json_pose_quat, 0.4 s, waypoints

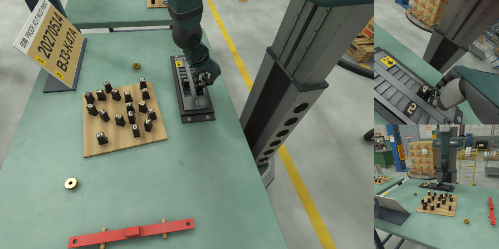R 304 33 54, 20 -18 -96, -98 6 -21, 6, tips 15 33 125, 15 63 126, 6 45 63. Base. Camera 507 550 555, -18 -57 -80, -97 25 4
{"arm": {"position": [0.304, 0.033, 0.054], "rotation": [0.013, -0.673, 0.727, -0.134], "gripper": 0.006, "thumb": [0.015, 0.033, 0.125], "index": [0.015, 0.063, 0.126], "middle": [0.006, 0.045, 0.063]}, "base": [0.000, 0.000, 0.000]}

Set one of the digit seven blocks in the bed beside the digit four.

{"arm": {"position": [0.308, 0.026, 0.051], "rotation": [0.011, -0.662, 0.738, -0.133], "gripper": 0.000, "thumb": [0.016, 0.047, 0.120], "index": [0.017, 0.049, 0.121]}}
